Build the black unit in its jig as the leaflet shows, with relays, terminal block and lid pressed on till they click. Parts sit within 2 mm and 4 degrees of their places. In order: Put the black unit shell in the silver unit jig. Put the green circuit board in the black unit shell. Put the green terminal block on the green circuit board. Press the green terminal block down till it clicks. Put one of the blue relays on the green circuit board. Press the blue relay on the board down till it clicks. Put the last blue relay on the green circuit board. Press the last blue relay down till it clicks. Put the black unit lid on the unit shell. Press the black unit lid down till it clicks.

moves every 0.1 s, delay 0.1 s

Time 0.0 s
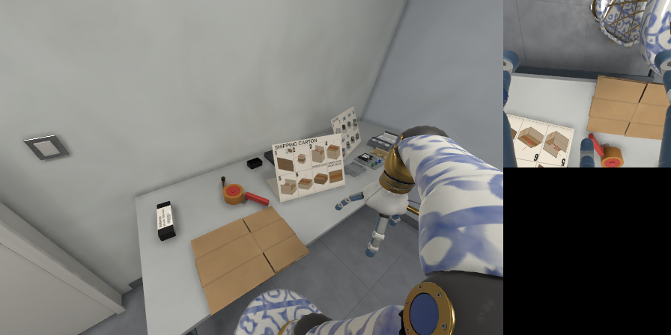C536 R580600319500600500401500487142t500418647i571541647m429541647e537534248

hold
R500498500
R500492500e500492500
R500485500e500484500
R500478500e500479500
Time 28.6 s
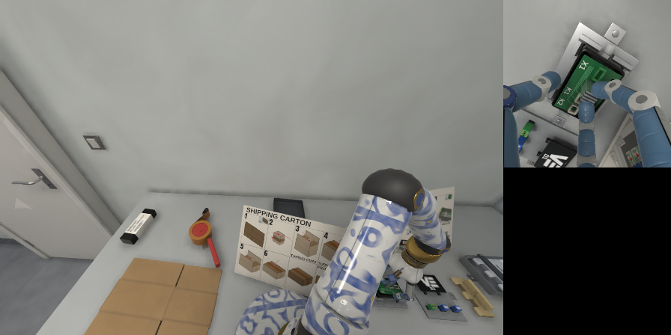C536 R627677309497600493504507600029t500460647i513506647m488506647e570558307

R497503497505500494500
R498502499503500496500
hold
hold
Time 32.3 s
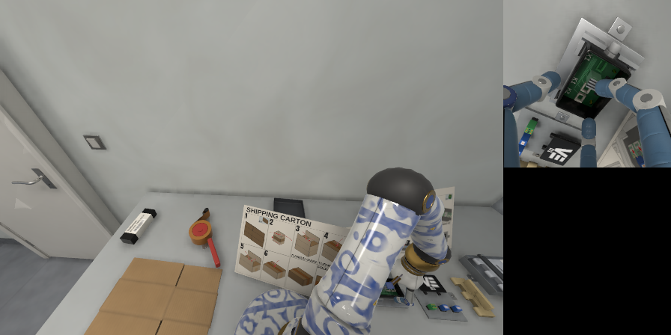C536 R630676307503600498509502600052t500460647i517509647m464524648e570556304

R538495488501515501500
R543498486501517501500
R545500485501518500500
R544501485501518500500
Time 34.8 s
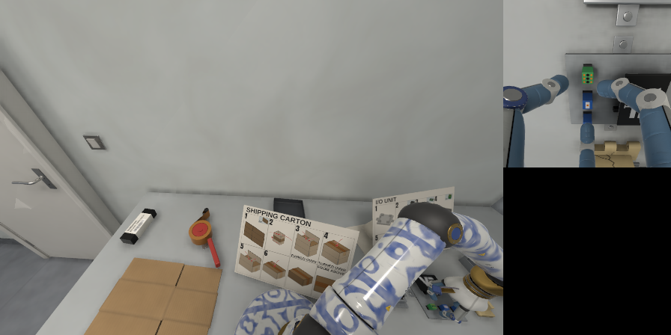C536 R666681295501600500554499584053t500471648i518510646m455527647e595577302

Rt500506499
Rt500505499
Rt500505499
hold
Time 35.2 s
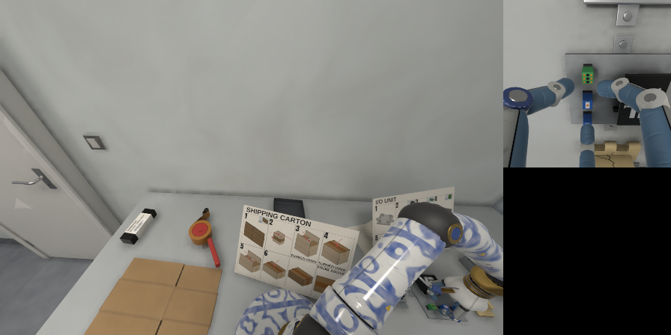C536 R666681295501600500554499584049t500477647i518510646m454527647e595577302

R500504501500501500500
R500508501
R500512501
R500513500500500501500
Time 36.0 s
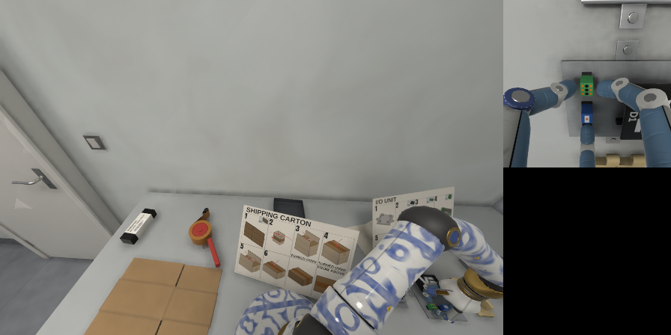C536 R666688296500600500555500584048t500479646i518510646m454527647e597581302

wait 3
Rt500503500i498499500
hold
hold
Rt500503500i498499500
Rt500503500i498499500
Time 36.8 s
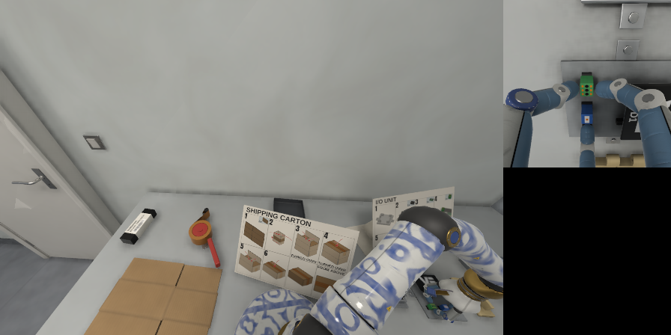C536 R666687295500600500555500584045t500482646i516510646m454527647e597581302

Ri498499500
Ri498499500
hold
Rt500501500i498498500
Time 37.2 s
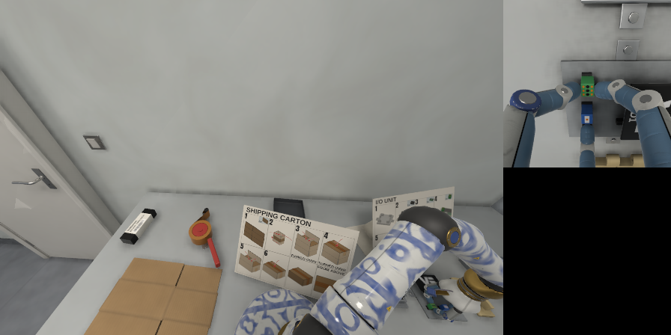C536 R666687295500600500555500584042t500484647i514509646m454527647e597581302

Rt500502500
Ri499497500
Rt500503500i499497500
R500499500
R500493500t500502499i498497499
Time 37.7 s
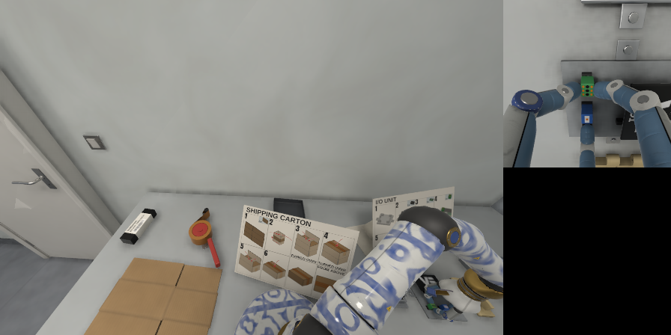C536 R666687295500600500555500584041t500485647i514508647m454527647e597581302

R500486500t500501499
R499474500
R495465501
R479468507
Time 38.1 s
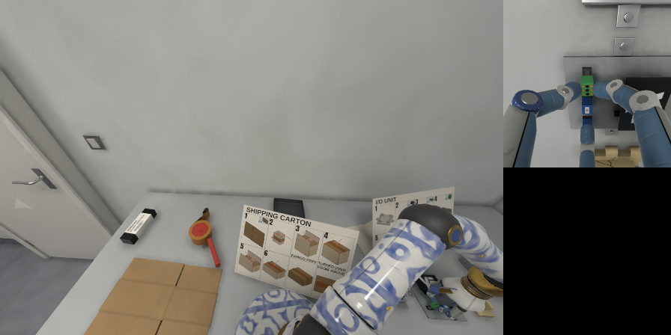C536 R666679295500600500555500584041t500484647i514508647m454527647e593575302

R462478513e467470510
R451490517e463472512
R448497517500499501500e463475510
R447500517
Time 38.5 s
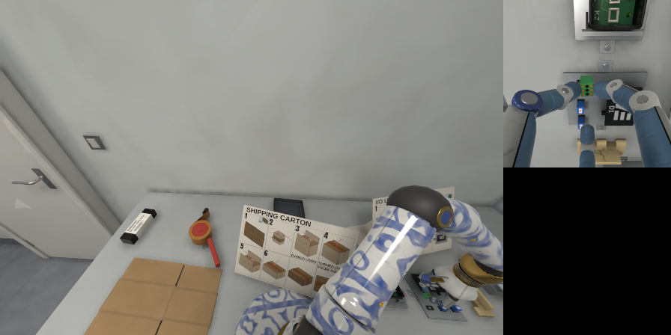C536 R650671301501600500555499584041t500484647i514508647m454527647e579563305

R448501517500499501500
R452505516
R458509514499499501500
R473516509
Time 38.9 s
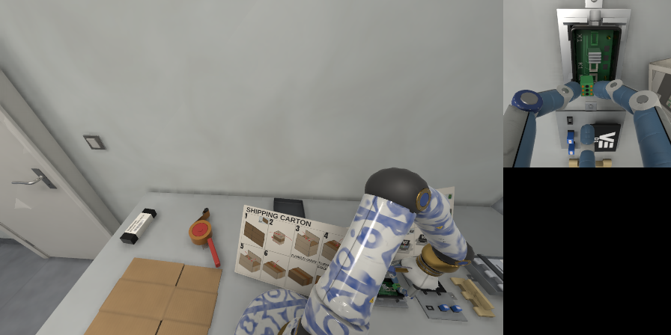C536 R629673308501600501554499584041t500484647i514508647m454527647e566555306

R487520505500499501500
R496518502
R499512500
hold
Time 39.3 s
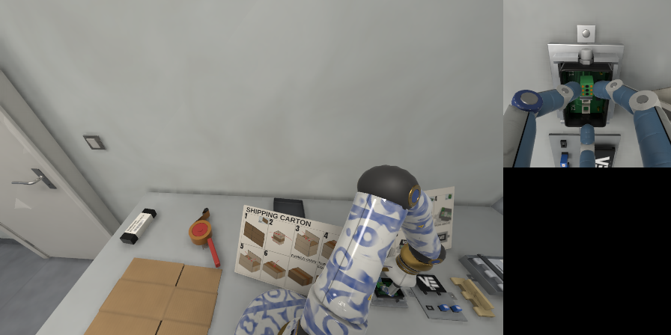C536 R623680309500600500553500585041t500484647i514508647m454527647e568558308

hold
R500500500
hold
hold
R500502499502502499500
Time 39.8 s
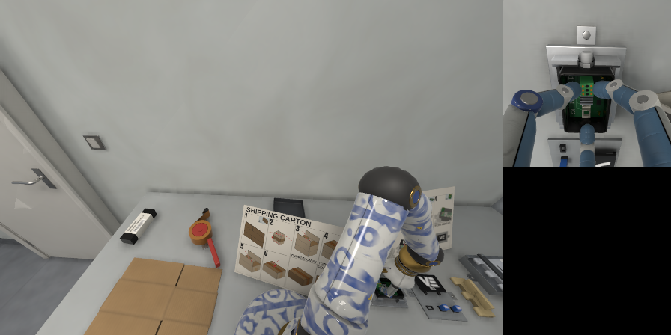C536 R624681309500600500553500585041t500484647i514508647m454527647e568558308

R500504499503504498500
R500504499
R500503500
hold
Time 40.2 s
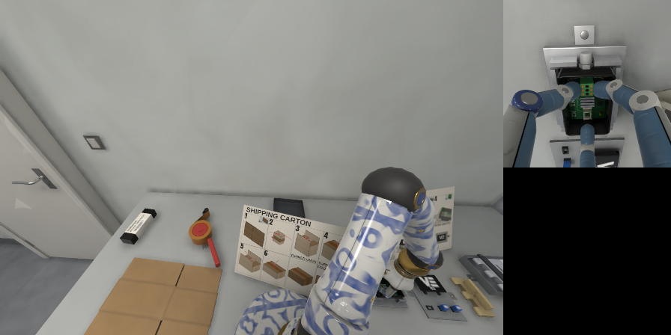C536 R624682309502600503556497583041t500484647i514508647m454527647e569558307

R500501500
hold
hold
hold
Rt500498500i502501500
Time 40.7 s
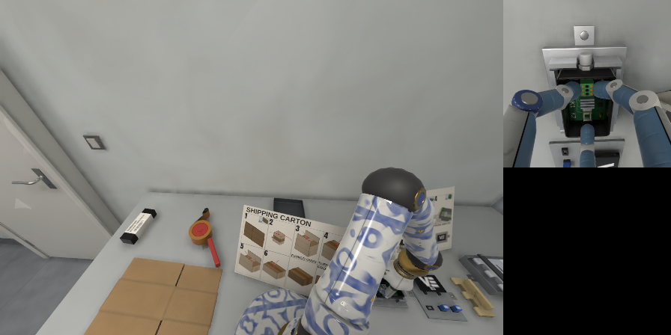C536 R624683309502600503556497583041t500484647i514508647m454527647e569558307

hold
Rt500498500
Rt500498500i502501500
Rt500497500
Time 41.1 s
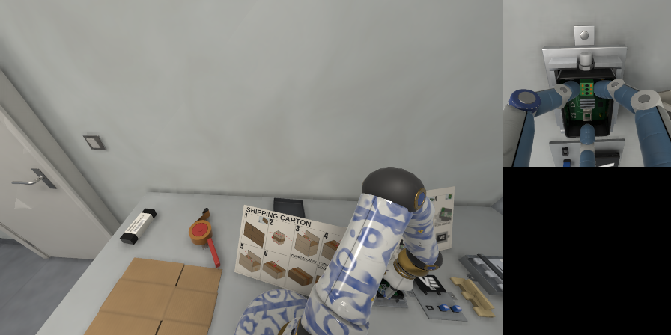C536 R624683309502600503556496583044t500482647i515508647m454527647e569558307

Rt500497500i502502500
Ri502502500
Ri503503501
Rt500498500i504503501
Rt500497500
Rt500496501
Rt500496501i502503501
R499499500t500496502
R498494500
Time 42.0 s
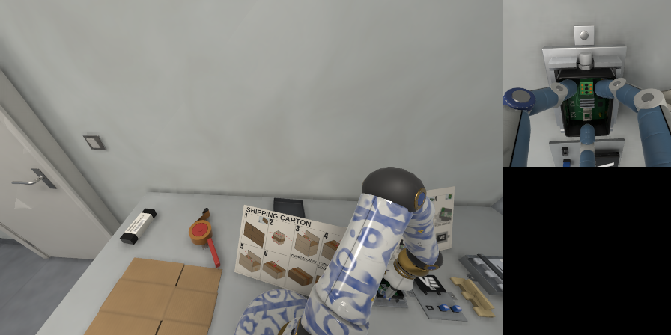C536 R624682309502600503556496583047t500479647i516509646m454527647e569557307

R495488500
R483486501499499504500t500503499i500499500
R472487501498499509500e485493501
R469491502498498511500t500503499i500499500e488495503
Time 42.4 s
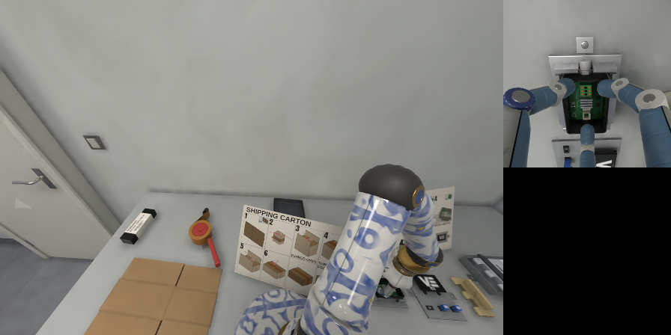C536 R617677309496600502555500583048t500479647i518510647m454527647e564554306

R473495502499498510500
R483503501499499506500
R492510500
R498512500
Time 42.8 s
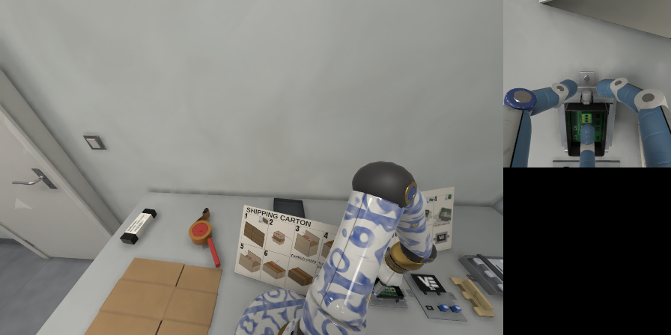C536 R609678310487599500554506584047t500479647i518510647m454527647e563554307

R500511500
R499511499m499500500
R499512500
R498511500
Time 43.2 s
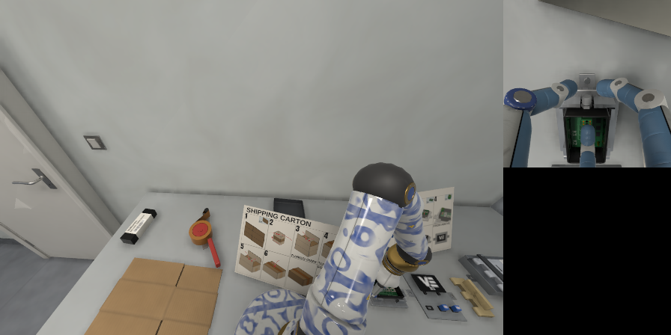C536 R610681310490600501554505584046t500479647i518510647m456526644e564555308

R498509500m498501502
R498503499
R498498499
R498494499m499500502
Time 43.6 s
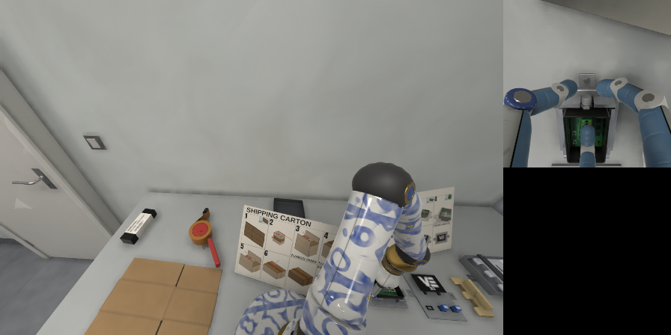C536 R609680310490599500554505584046t500479647i518510647m455527645e563555308

R499493500m499500501
R500494500m500499500
hold
hold
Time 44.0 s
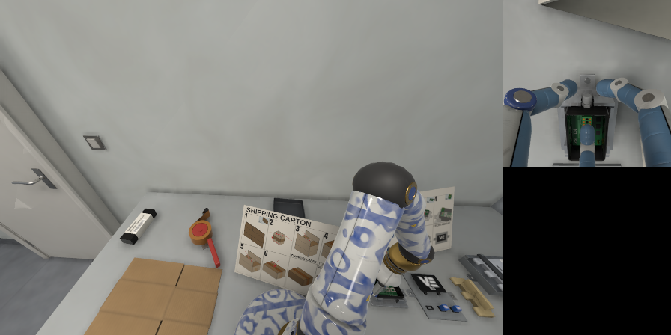C536 R609678310488599500554506584047t500479647i518510647m454527646e563554307

hold
R504496499
R510492498
R522492496
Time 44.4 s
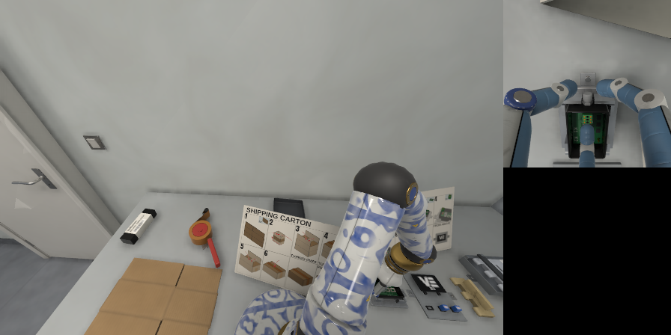C536 R611676309487599500554506584047t500479647i518510647m454526646e563554306

R533495494500500499500
R544498491500500497500
R550500490e526518503
R552500489500500497500e528521502
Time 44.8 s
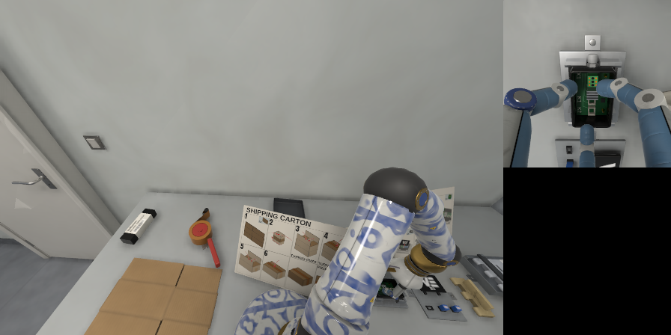C536 R628675306489599500554505584047t500479647i518510647m454526646e573559307

R553501489500500497500e529521499
R552500489500500496500e530522496
R553500489500501496500
R553500490500501496500
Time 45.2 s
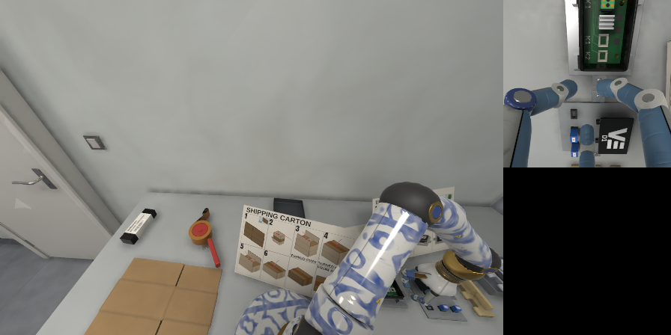C536 R650675302493600500554504584047t500479647i518510647m454526646e585569306

R553500489
R552500489500500497500
R551501489500500496500
R547503491501500495500
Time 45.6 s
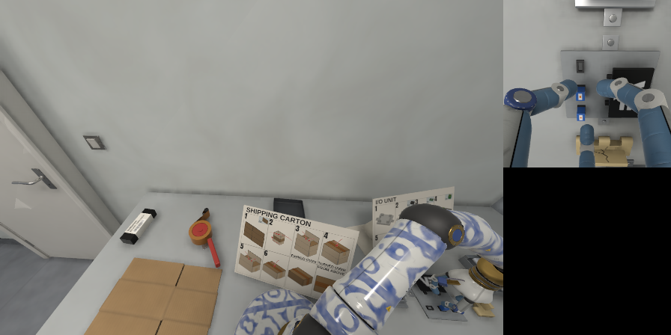C536 R672675297496600499554503584047t500479647i518510647m454526646e599581300

R542505492501500496500
R532509494
R522514496
R512514499
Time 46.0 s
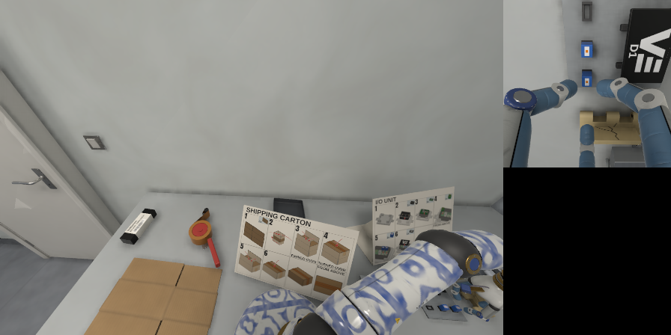C536 R686679294498600500554501584047t500479647i518510647m454526646e608594293

R505510500
hold
R500501500500500499500
hold
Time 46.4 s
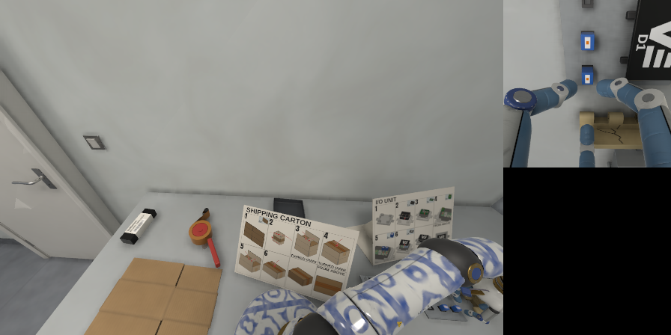C536 R687682294499600500554500584047t500479647i518510647m454526646e609596292

hold
R499506500500500499500
R499512501
R499514501
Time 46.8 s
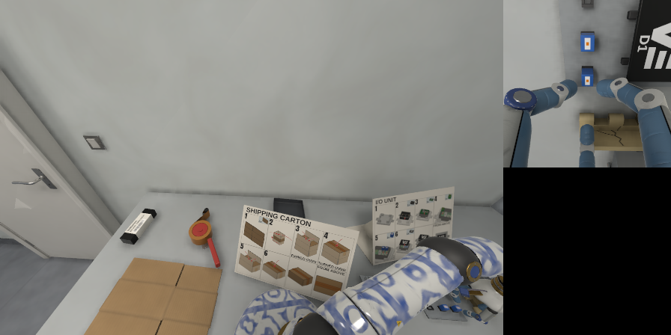C536 R687685295500600500554500584047t500479647i518510647m454526646e609597293

R500511500
hold
R500502500
hold
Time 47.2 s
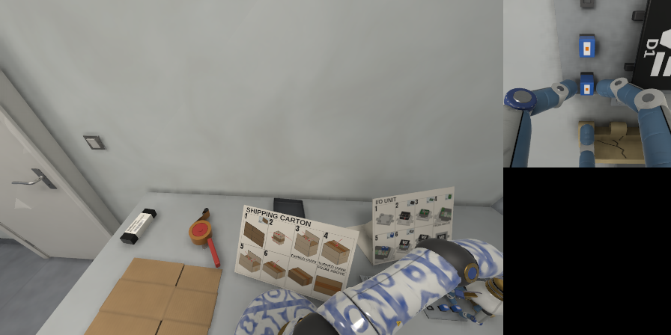C536 R687688295500600500554500584047t500479647i518510647m454526646e609598293

hold
Rt500503500i498499500
hold
Rt500503500i497499500
Rt500503500i497499500
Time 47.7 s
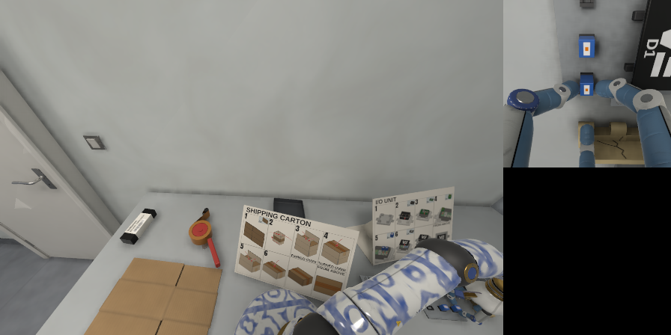C536 R687688295500600500554500584043t500483647i515509647m454526646e609598293

hold
hold
Ri499499499
Rt500502499i498498498
Ri497497498
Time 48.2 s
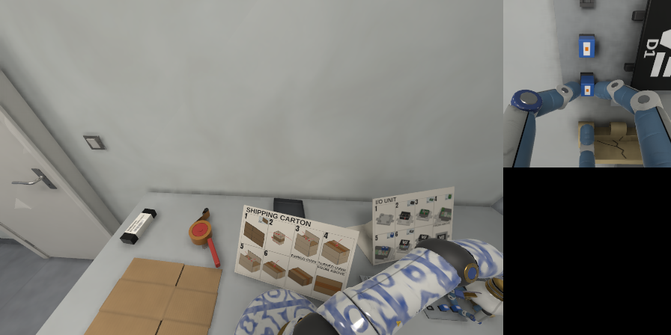C536 R687688295500600500554500584041t500484647i514508647m454526646e609598293

Ri497496499
Rt500502499
Ri499497500
R499498500
